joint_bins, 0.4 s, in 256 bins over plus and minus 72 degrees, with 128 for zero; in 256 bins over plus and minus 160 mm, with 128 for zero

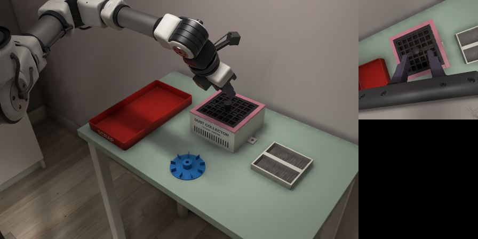R joints -46 94 88 125 119 87 -81, 738 -103 155, 55 6 -84, 2 -100 -6, 38. Torso joints 618. Base. Camera 169 -662 674, 48 63 -61, 78 -63 -5

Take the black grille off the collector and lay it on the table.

127 124 133 122 139 127 118 88 128 128 128 128
